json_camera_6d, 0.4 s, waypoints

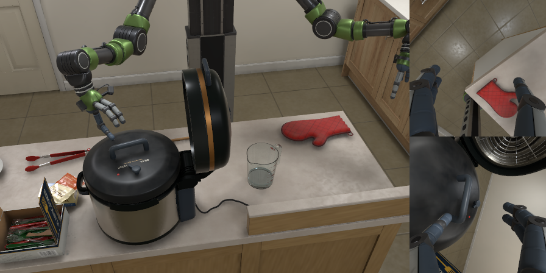R -281 -24 1264, 64 76 -8, 40 -42 -82, 92, tips 0 -56 145, 12 53 147, -12 52 146. L 787 -202 1645, 8 78 62, -59 54 -60, 126, tips 0 75 145, 12 -74 147, -12 -74 147. Camera 1179, -2 -76 -65
{"right": {"position": [-0.281, -0.024, 1.264], "rotation": [0.657, -0.492, 0.571, 0.397, -0.418, -0.817], "gripper": 0.092, "thumb": [0.000, -0.056, 0.145], "index": [0.012, 0.053, 0.147], "middle": [-0.012, 0.052, 0.146]}, "left": {"position": [0.787, -0.202, 1.645], "rotation": [0.804, 0.318, -0.502, -0.589, 0.536, -0.605], "gripper": 0.126, "thumb": [0.000, 0.075, 0.145], "index": [0.012, -0.074, 0.147], "middle": [-0.012, -0.074, 0.147]}}

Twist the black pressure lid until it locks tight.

{"right": {"position": [-0.279, -0.031, 1.255], "rotation": [0.261, -0.319, 0.911, 0.651, -0.638, -0.411], "gripper": 0.090, "thumb": [0.000, -0.055, 0.145], "index": [0.012, 0.053, 0.146], "middle": [-0.012, 0.053, 0.146]}, "left": {"position": [0.787, -0.202, 1.645], "rotation": [0.804, 0.317, -0.502, -0.589, 0.536, -0.605], "gripper": 0.126, "thumb": [0.000, 0.075, 0.145], "index": [0.012, -0.074, 0.147], "middle": [-0.012, -0.074, 0.147]}}
